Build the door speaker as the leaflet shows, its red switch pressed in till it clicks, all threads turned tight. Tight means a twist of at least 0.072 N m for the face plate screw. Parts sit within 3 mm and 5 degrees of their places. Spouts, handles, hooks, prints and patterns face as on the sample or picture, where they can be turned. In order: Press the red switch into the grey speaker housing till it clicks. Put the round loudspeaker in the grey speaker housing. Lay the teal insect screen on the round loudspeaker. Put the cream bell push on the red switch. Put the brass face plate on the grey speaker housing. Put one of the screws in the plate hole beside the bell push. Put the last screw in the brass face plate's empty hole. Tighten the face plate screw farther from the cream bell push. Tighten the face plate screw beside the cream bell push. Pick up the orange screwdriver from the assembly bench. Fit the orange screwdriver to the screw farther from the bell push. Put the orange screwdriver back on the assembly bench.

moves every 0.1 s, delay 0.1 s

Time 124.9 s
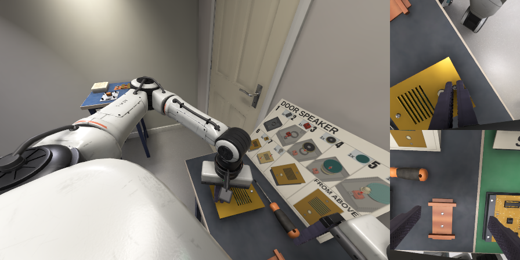C539 R570603252500600500520500402128e618535194 L526621302500600500403500523008e468545348

L500500500499553500500
L500500500500554500500e501495500
L500500500500554500500
L500500500500553500500
L500500500500553500500
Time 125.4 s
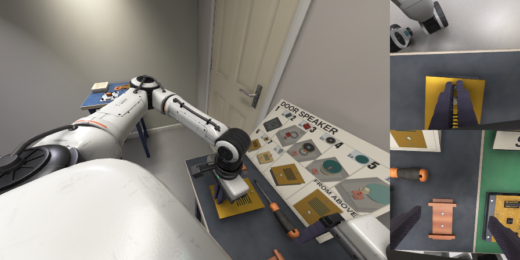C539 R570603252500600500520500402128e618536194 L526622302500600500468500595008e468544348

L500500500500554500500e500496501
L500500500500542500500
L500500500500520500500
hold
hold
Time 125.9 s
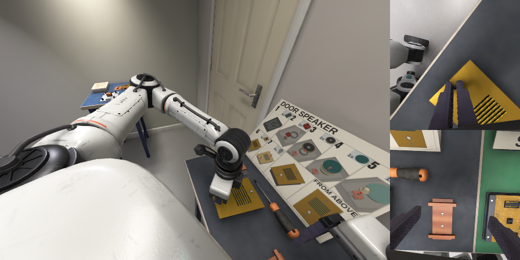C539 R570603252500600500520500402128e618536194 L526622302500600500543500590008e468543348

L500500500500499500505
hold
hold
hold
L500500500500499500500
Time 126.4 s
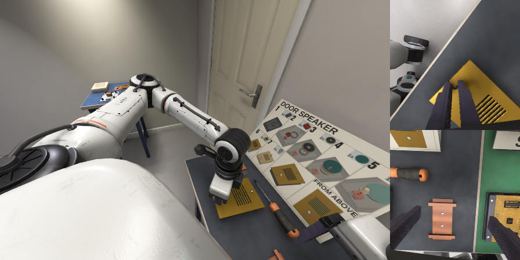C539 R570603252500600500520500402128e618536194 L526622302500600500544500590013e468543348

L500498500500493500500
L500495500500483500500
L500496500500467500500
L500499500500453500500e500501500
L500500500500447500500
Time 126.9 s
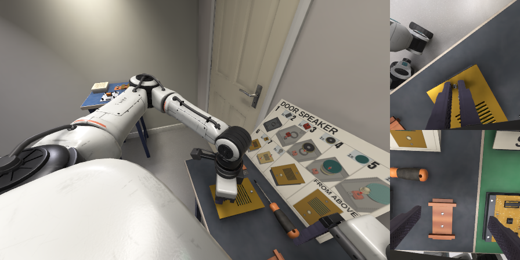C539 R570603252500600500520500402128e618536194 L526621302500600500508500600013e468543348

L500500500500445500500
L500500500500445500500e500500500
L500500500500445500500
L500500500500445500500
L500500500500446500500
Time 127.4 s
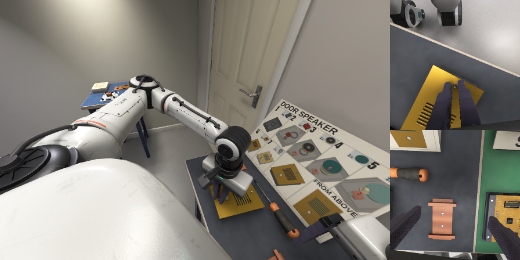C539 R570603252500600500520500402128e618536194 L526621301500600500419500558013e468544348

L500500500501446500500
L500500500501445500500e501502500
L500500500500445500500
L500500500500446500500
L500501500500446500500e500502500
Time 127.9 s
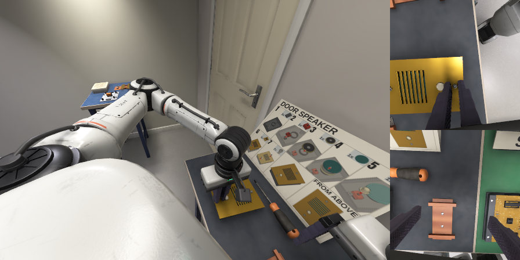C539 R570603252500600500520500402128e618536194 L526621302500600500405500470013e467546348

L500500500500445500500
L500500500500445500500
L500500500500445500500e500503500
L500500500500445500500
L500500500500446500500
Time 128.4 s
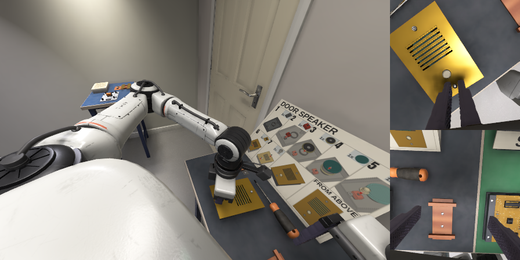C539 R570604252500600500520500402128e618536194 L526621302500600500477500403013e467547347

L500500500500446500500e500501500
L500500500500445500500
L500500500500445500500
L500500500500445500500
L500500500500445500500e500501500
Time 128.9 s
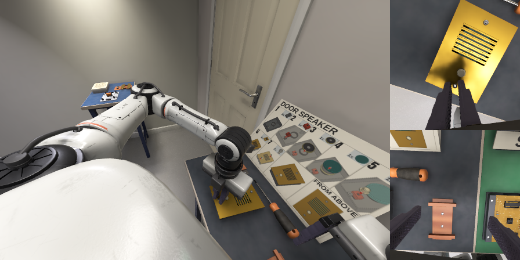C539 R570603252500600500520500402128e618536194 L526621302500600500578500437013e467549347

L500500500500446500500
L500500500500446500500
L500501500500448500500
L500503500500460500500
L500504500500475500500
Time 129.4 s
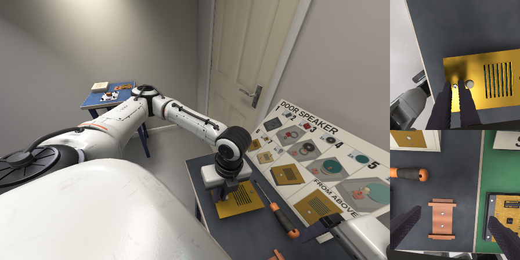C539 R570603252500600500520500402128e618536194 L526621302500600500595500530013e467551347

L500503500500488500500
hold
hold
L500500500500500500494
hold
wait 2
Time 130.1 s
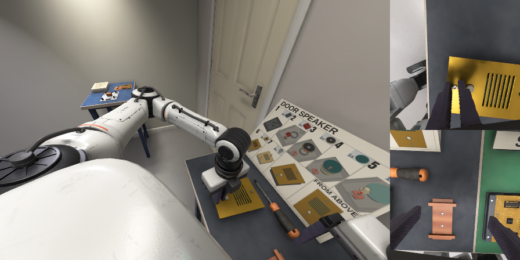C539 R570603252500600500520500402128e618536194 L526622302500600500589500546013e467552347

hold
hold
L500500500500504500497e501497500
L500500500500523500500e500494501
L500500500500543500500
L500500500500551500500
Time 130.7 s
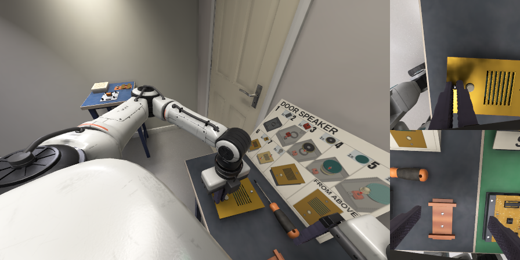C539 R570603252500600500520500402128e618536194 L526622302500600500595500532008e467551347

L500500500500553500500
L500500500500554500500
L500500500499554500500e499494501
L500500500499553500500
L500500500500553500500
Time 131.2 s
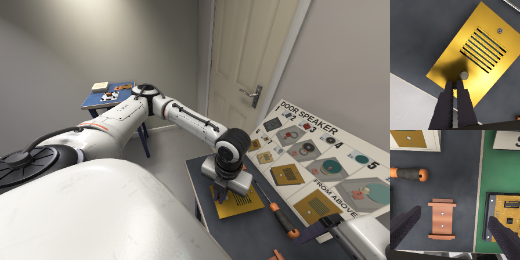C539 R570603252500600500520500402128e618536194 L526622302500600500579500438008e467549347

L500500500500554500500
L500500500500554500500e500495501
L500500500500553500500
L500500500500553500500
L500500500500553500500
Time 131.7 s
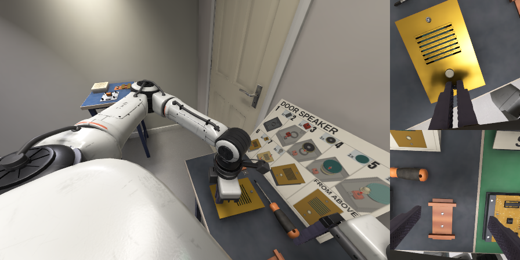C539 R570603252500600500520500402128e618536194 L526622302500600500500500400008e467547347

L500500500500554500500e500493501
L500500500500554500500
L500500500500553500500
L500500500500553500500
L500500500500554500500
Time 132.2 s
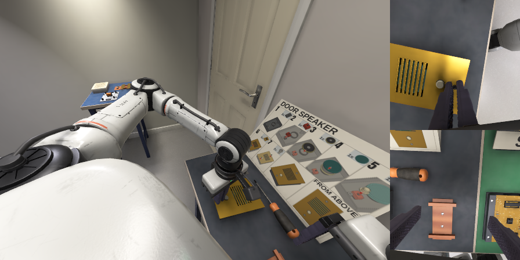C539 R570603252500600500520500402128e618536194 L526622302500600500411500455008e468545348

L500500500500554500500
L500500500499553500500e500495500
L500500500499553500500
L500500500500553500500
L500500500500553500500
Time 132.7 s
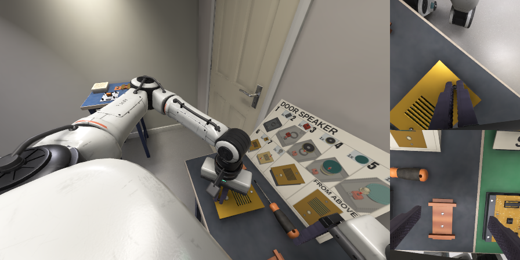C539 R570604252500600500520500402128e618536194 L526622302500600500414500552008e468544348

L500500500500554500500e500496501
L500500500500554500500
L500500500499553500500
L500500500499553500500
L500500500500550500500e501494500
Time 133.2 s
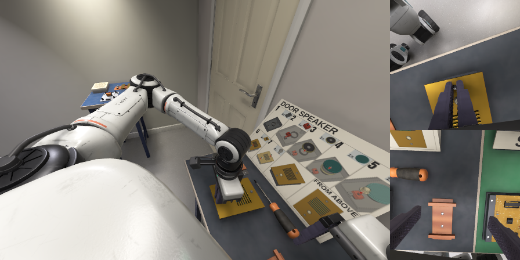C539 R570603252500600500520500402128e618536194 L526622302500600500498500600008e468543348

L500500500500532500500
hold
hold
hold
L500500500500500500505
hold
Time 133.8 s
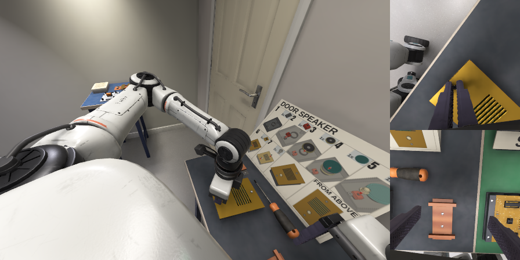C539 R570604252500600500520500402128e618536194 L526622302500600500544500590008e469541347

hold
hold
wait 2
L500498500500496500500
L500496500500488500500
L500495500500475500500
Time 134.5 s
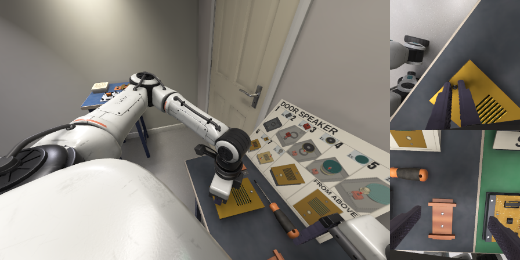C539 R570604252500600500520500402128e618536194 L526622302500600500542500591013e468541347

L500498500500459500500
L500500500500449500500
L500500500500446500500
L500500500500445500500e500501500
L500500500501445500500
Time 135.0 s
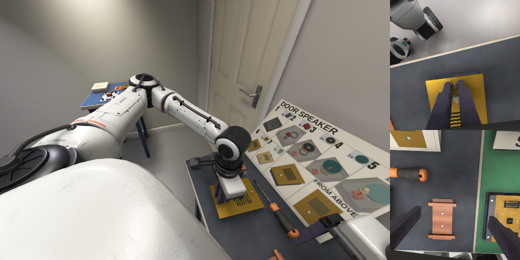C539 R570604252500600500520500402128e618536194 L526621302500600500468500595013e468543348

L500500500501445500500
L500500500500446500500e500501500
L500500500500446500500
L500500500500445500500
L500500500500445500500
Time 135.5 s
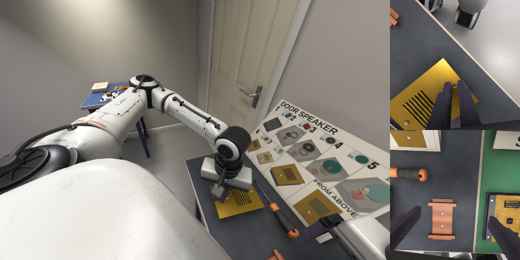C539 R570604252500600500520500402128e618536194 L526621302500600500402500522013e468543348

L500500500500445500500e500500500
L500500500500445500500
L500500500500446500500
L500500500500446500500
L500500500500445501500
